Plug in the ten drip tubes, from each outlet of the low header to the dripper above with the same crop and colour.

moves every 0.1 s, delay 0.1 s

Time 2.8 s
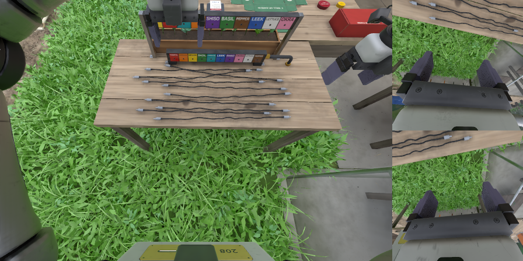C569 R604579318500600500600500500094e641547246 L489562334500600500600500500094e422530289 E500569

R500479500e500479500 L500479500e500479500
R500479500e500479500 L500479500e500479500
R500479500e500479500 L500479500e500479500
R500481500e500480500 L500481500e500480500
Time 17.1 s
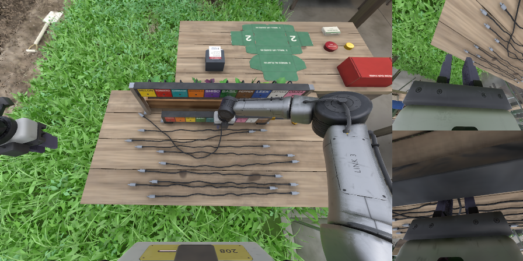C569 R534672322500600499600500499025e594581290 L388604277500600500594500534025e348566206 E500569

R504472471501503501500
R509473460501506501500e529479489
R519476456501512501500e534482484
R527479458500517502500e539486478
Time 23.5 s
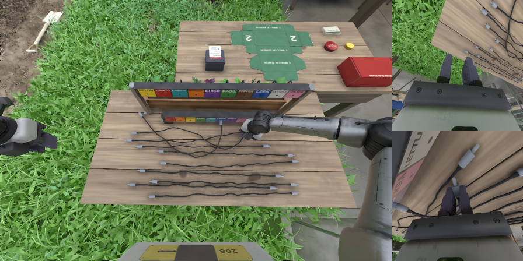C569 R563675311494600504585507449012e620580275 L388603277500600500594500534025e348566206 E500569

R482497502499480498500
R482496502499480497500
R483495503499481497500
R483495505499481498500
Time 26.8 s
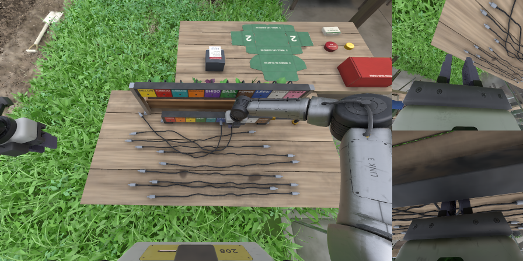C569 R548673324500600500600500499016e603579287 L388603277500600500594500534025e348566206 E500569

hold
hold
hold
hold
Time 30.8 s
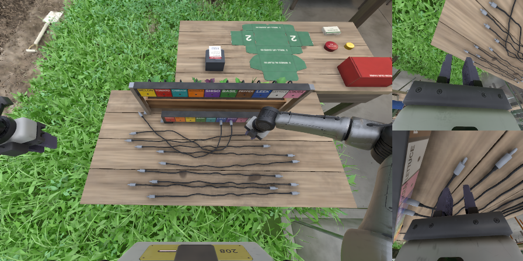C569 R571670310500600500566500425025e626579269 L388603277500600500594500534025e348566206 E500569

R505500501500519500500
R504500501500519500500
R504499502501519500500
R504499502501519500500e502499498
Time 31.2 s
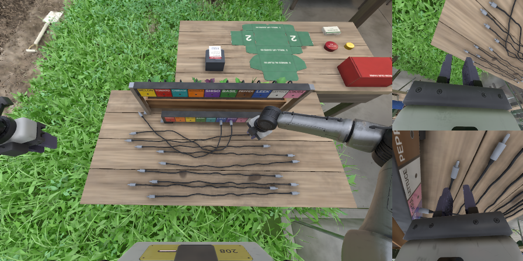C569 R573670310500600500543500410025e627580267 L388603277500600500594500534025e348566206 E500569

R504499501500519500500e501498499
R504499501500519500500
R503499501500516500500
R503500500500512500500
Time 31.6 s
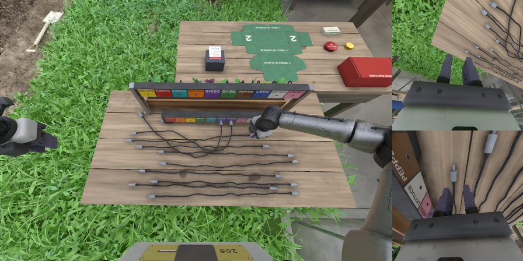C569 R575670311500600500518500402025e628580266 L388604277500600500594500534025e348566206 E500569

hold
R500500501500502500500
hold
hold
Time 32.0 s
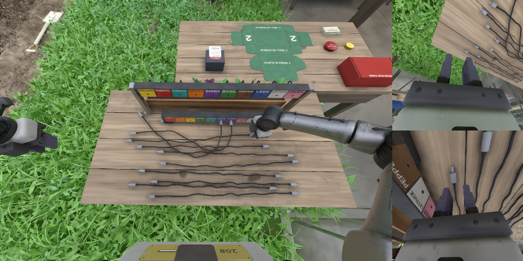C569 R575670311500600500512500401025e628581266 L388604277500600500594500534025e348566206 E500569

R500501502500503500500
R499503504500506500500
R499505506500508500500
R499505506500508500500
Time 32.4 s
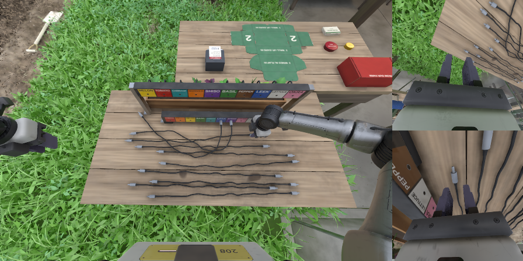C569 R575671312500600500505500400025e627582267 L388604277500600500594500534025e348566206 E500569

R500503504500505500500
hold
hold
hold
R500507500
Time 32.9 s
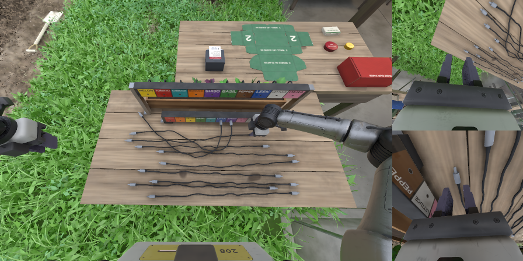C569 R575672313500600500500500400025e627582268 L388604277500600500594500534025e348566206 E500569

R500514500
R500519499
R500520500e494508504
R501520500
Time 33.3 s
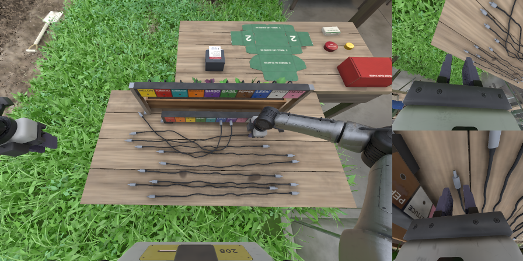C569 R575679313500600500501500400025e625586269 L388604277500600500594500534025e348566206 E500569

R501516500
R500509500
R500504500
hold
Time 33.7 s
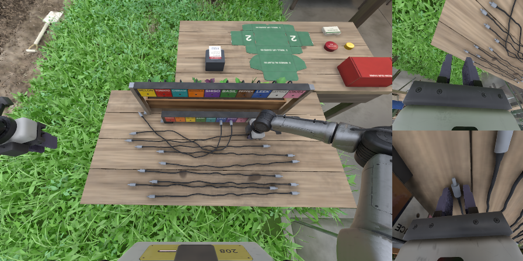C569 R575683313500600500501500400025e623588269 L388603277500600500594500534025e348566206 E500569

R500500500500500500475
hold
hold
hold
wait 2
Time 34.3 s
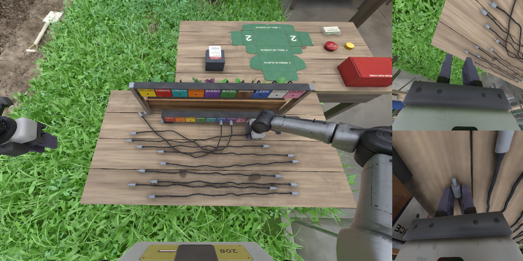C569 R575683313500600500501500400013e623588269 L388603277500600500594500534025e348566206 E500569

hold
hold
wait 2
R500488500500499500500
R499479499500497500500
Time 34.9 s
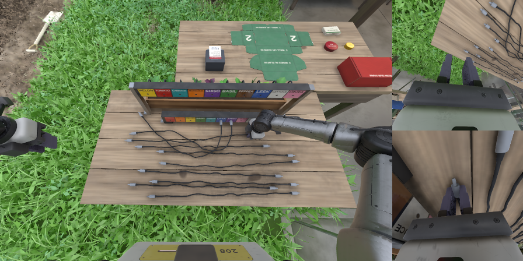C569 R575682313500600500501500400012e624587269 L388603277500600500594500534025e348566206 E500569

R498479499500491500500
R496488497500485500500 L500500500
R495495496500482500500e500494502
R495500496500481500500e498496503
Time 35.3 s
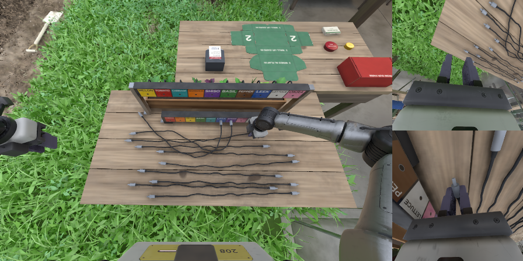C569 R573675312500600500519500402012e625584269 L388603277500600500594500534025e348566206 E500569

R495501497500481500500e498496503
R495501496500481500500
R494500497500481500500
R494500497500481500500
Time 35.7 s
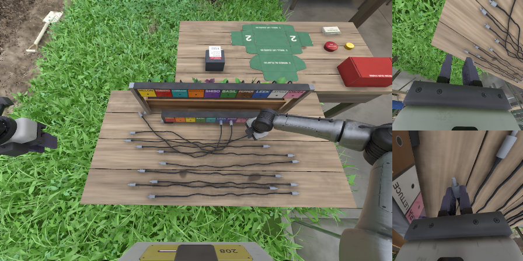C569 R571676311500600500545500411012e624583270 L388604277500600500594500534025e348566206 E500569

R494500498500481500500
R494501499499481500500
R494500499499481500500
R494500500500481500500
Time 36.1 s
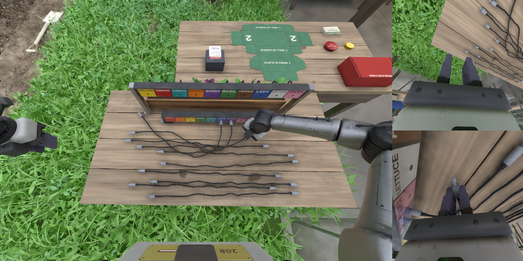C569 R569676310500600500568500426012e623583271 L388604277500600500594500534025e348566206 E500569

R494500500500481500500e496496505
R494499501500481500500e495495506
R494498501500481500500e496495505
R495499501500481500500e496498504
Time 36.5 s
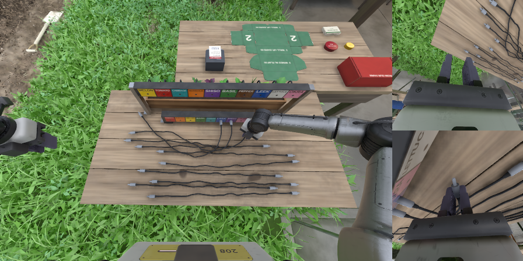C569 R566676310500600500585500448012e621581273 L388603277500600500594500534025e348566206 E500569

R495498501500481500500e496498504
R496497502500481500500e496497504
R496496503500481500500e497494504
R496496503500481500500
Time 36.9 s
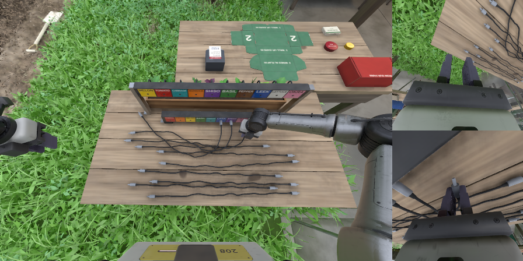C569 R565675311500600500596500473012e620580275 L388604277500600500594500534025e348566206 E500569

R496496504500481500500
R496496506500483500500
R494497513500488500500
R492498517500493500500
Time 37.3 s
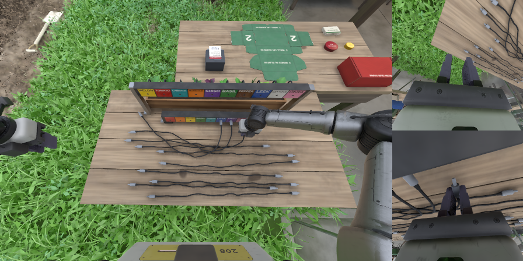C569 R563673314500600500600500496012e617579277 L388603277500600500594500534025e348566206 E500569

R494499513500496500500
R498500505
hold
hold
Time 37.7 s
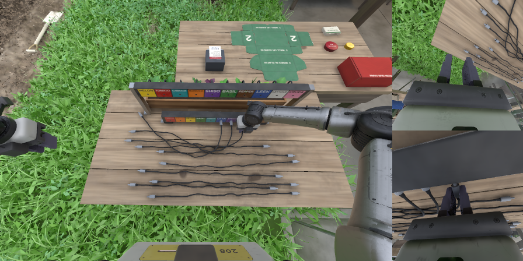C569 R561673317500600500600500499012e615579279 L388603277500600500594500534025e348566206 E500569

R501500504
R502499509
R502499513
R501499515
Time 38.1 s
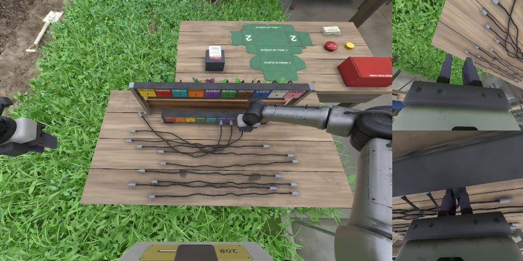C569 R562673320500600500600500499012e614579279 L388603277500600500594500534025e348566206 E500569

R500499517
R501496522502501500500e492497506
R502495520
R502495521
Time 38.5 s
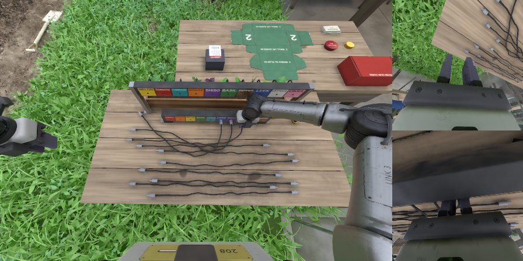C569 R561673325500600498600500499012e612579282 L388604277500600499594500534025e348566207 E500569

R502494519
R502495517
R502497508
R502499498503500500500
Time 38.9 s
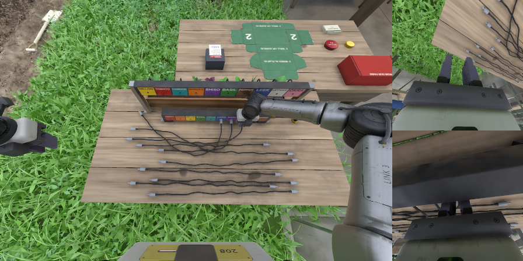C569 R561673325500600498600500499012e612580282 L388604277500600500594500534025e348566207 E500569

R501499496
hold
R501499497
hold
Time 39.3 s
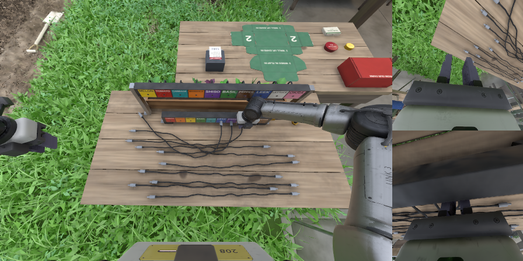C569 R562673324500600500600500499012e613580280 L388604277500600500594500534025e348566206 E500569

R501499497500500500513
hold
hold
hold
hold
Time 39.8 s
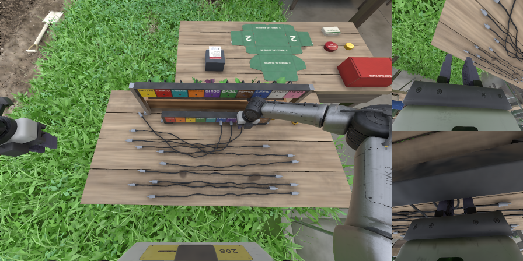C569 R562673323500600500600500499025e613580280 L388604277500600500594500534025e348566206 E500569

hold
hold
R500490493
R500480486500501500500
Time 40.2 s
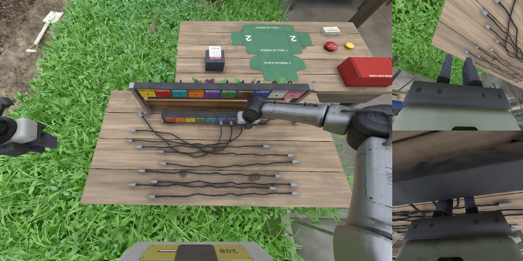C569 R562673323500600500600500499025e614579280 L388604277500600500594500534025e348566206 E500569

R503473474500503500500e519482488
R508474465500506500500e523482483
R514479468499512500500e526485479
R519485479499517500500e522491480
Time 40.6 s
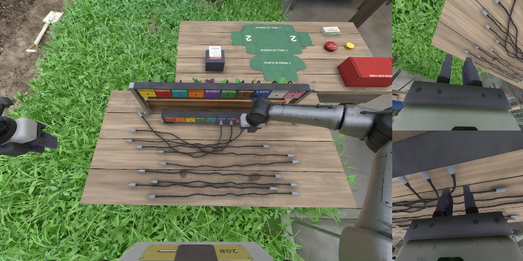C569 R564662312500600501600500493025e623572273 L388604277500600500594500534025e348566206 E500569

R521488487499520500500e520495480
R522487490500520500500e519492480
R522489489500520500500e518495479
R522489489500520500500e517495479
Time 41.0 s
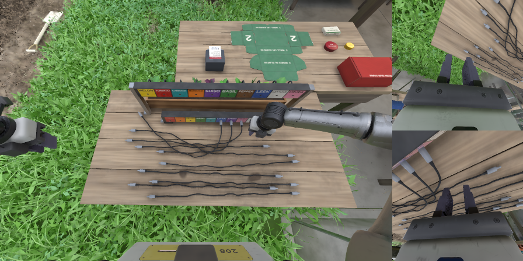C569 R572656306500600500594500466025e631569264 L388603277500600500594500534025e348566206 E500569

R522489489500520500500
R522490490500519500500
R521489490500519500500
R520492491499520500500
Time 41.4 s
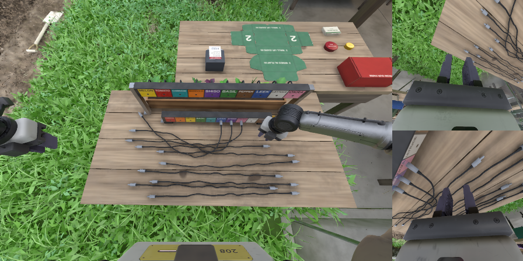C569 R581652302500600501581501441025e638568255 L388604277500600500594500534025e348566206 E500569

R517497492499520500500
R515501493500519500500
R512506494500519500500
R509511496500520500500
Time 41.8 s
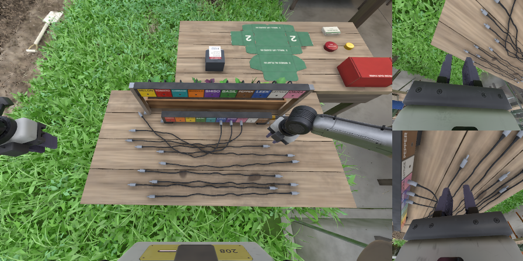C569 R588651298500600500561500421025e642568248 L388604277500600500594500534025e348566206 E500569

R505517498500520500500
R503521499500519500500e497506505
R501524499500519500500
R500526500500520500500
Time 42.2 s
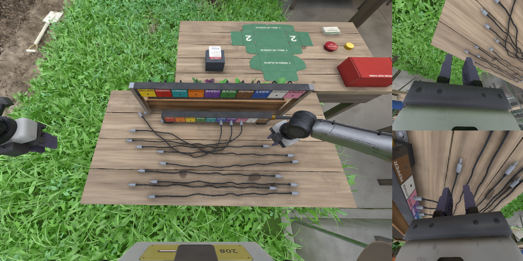C569 R590659297500600500536500407025e641571249 L388604277500600500594500534025e348566206 E500569

R500527500500520500500
R500526500500519500500
R500522500500515500500
R500516500500511500500
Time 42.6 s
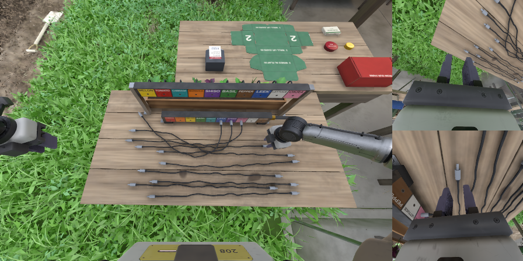C569 R591669297500600500509500400025e639577252 L388603277500600500594500534025e348566206 E500569

R500508500500506500500
hold
hold
hold
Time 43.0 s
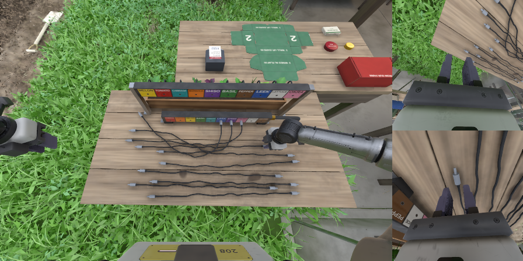C569 R591673297500600500501500400025e639578253 L388604277500600500594500534025e348566206 E500569

hold
R500511500
R500522500500501500500
R499528500e491511511
R499525500
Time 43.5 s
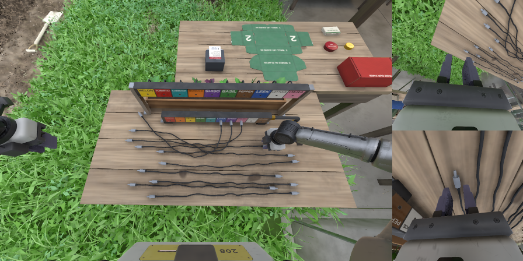C569 R591678297500600500501500400025e637581255 L388604277500600500594500534025e348566206 E500569

R500515501
R500506500
hold
R500500500501500500475
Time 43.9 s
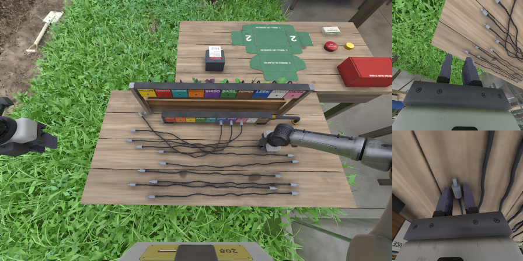C569 R590684297500600500501500400025e635583257 L388604277500600500594500534025e348566206 E500569

hold
hold
hold
hold
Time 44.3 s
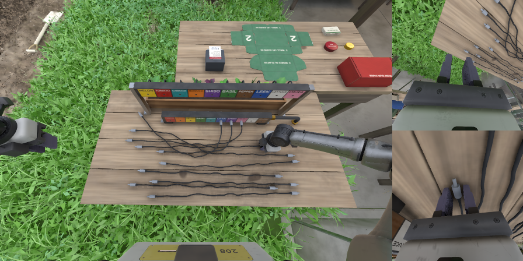C569 R590684297500600501501501400023e635583256 L388604277500600500594500534025e348566206 E500569

hold
hold
hold
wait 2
R500489500
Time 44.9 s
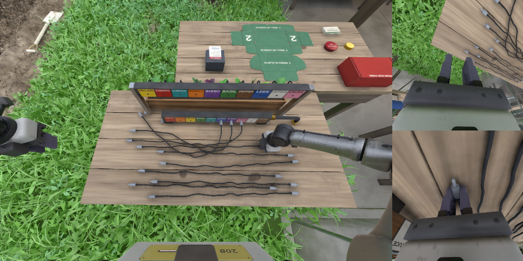C569 R590684297500600501501501400012e635583256 L388604277500600500594500534025e348566206 E500569

R500479501500498500500
R499479505500491500500
R498487508499485500500
R496494509499482499500
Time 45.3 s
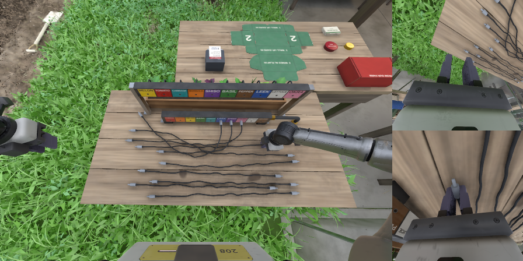C569 R590677299500600501509501400012e637579255 L388604277500600500594500534025e348566206 E500569

R496498510500481500500
R497500509500481500500e494496510
R497500509500481500500
R496499510500481500500
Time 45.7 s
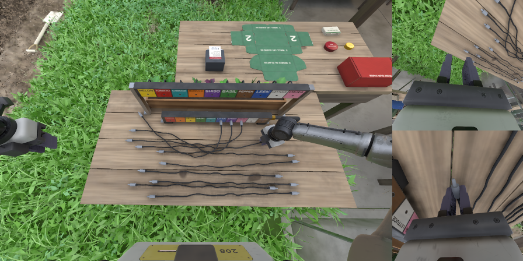C569 R589676302500600500535500406012e634578259 L388603277500600500594500534025e348566206 E500569

R496500510500481500500
R496500509500481500500
R497500509500481500500
R496500509500481500500
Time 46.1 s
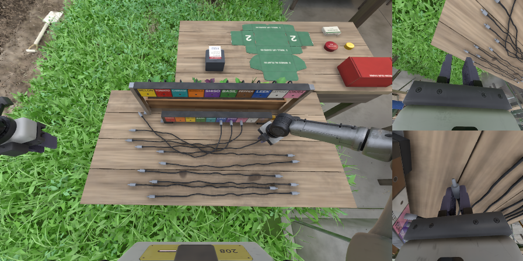C569 R587676306500600500559500419012e632578262 L388603277500600500594500534025e348566206 E500569

R495500508500481500500e493498509
R494500506500481500500e494497508
R494499505501481500500
R493500503500481500500
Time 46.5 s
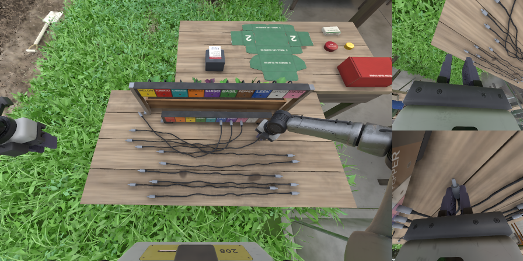C569 R585676309500600500579500439012e630577265 L388603277500600500594500534025e348566206 E500569

R491500502500481500500e498506501
R490500501500481500500
R491499501500481500500
R491497502500481500500
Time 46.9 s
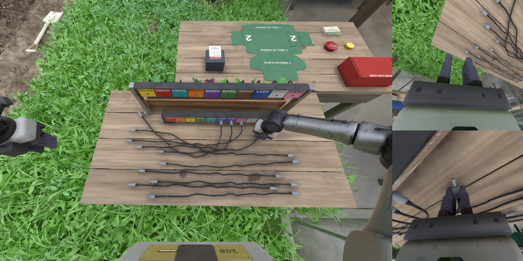C569 R581676310500600500593500462012e628579266 L388603277500600500594500534025e348566206 E500569

R491496504500481500500
R491496505500481500500
R492496507500482500500
R491496514500487500500
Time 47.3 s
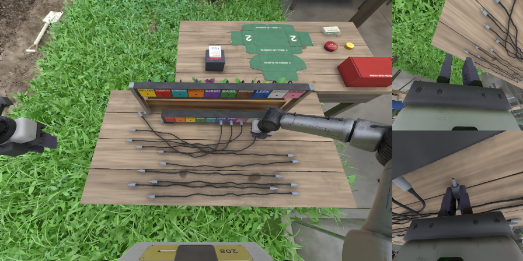C569 R578674312500600500599500489012e626578269 L388603277500600500594500534025e348566206 E500569

R491497518500493500500
R494499514500497500500
R498500505
hold
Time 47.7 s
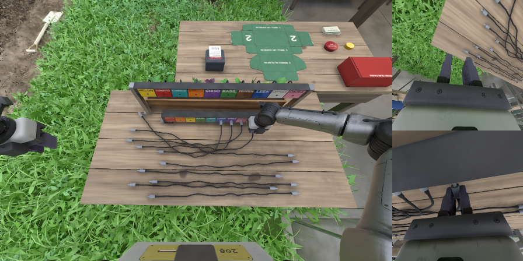C569 R575673317500600500600500499012e623579272 L388603277500600500594500534025e348566206 E500569

hold
hold
R500500505
R501499509
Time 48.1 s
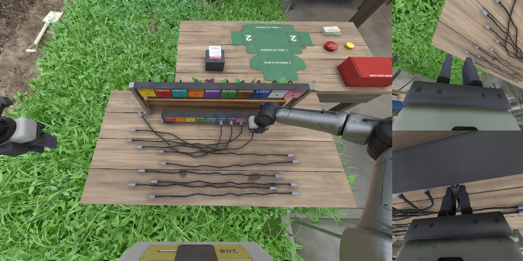C569 R575673317500600500600500499012e623579272 L388603277500600500594500534025e348566206 E500569

R501499513e493497507
R501499515e492497508
R500498518e492500507
R501496521502500500500
